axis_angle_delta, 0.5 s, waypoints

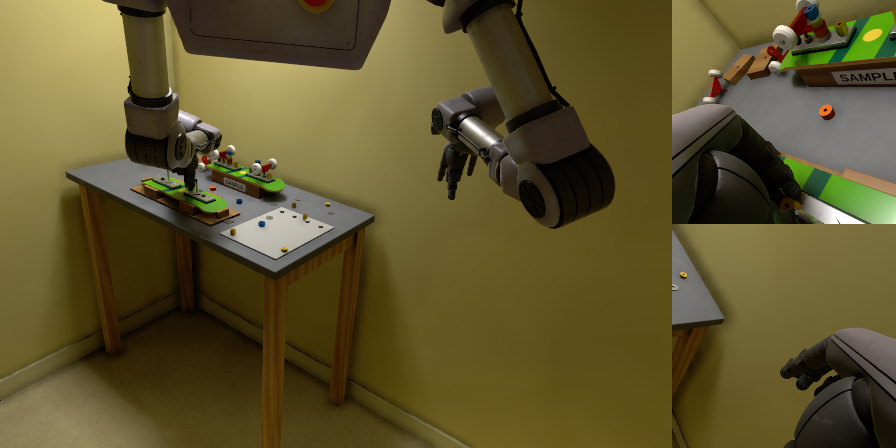R 307 -330 1006, 0 0 -100, 100 0 0, 96, tips 15 -12 123, 26 105 124, 5 106 125, -16 106 122, -40 102 103. L 526 362 848, 0 0 -100, -91 -41 0, 8, tips 15 -35 125, 21 -58 126, 5 -58 125, -11 -40 66, -27 -38 59. Base. Camera -693 -130 1348, 90 4 -43, 9 -99 8

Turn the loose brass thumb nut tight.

right position: 0.0 0.0 0.0
left position: -0.3 0.2 0.0; rotation: 0.01 0.00 -1.00 60.5; gripper: 0.0; thumb: 0.1 -1.5 -0.6; index: -0.1 0.9 -0.4; middle: 0.0 0.7 -0.4; ring: 0.0 0.0 -0.5; little: 0.0 0.0 -0.3
base: 0.0 0.0 0.0
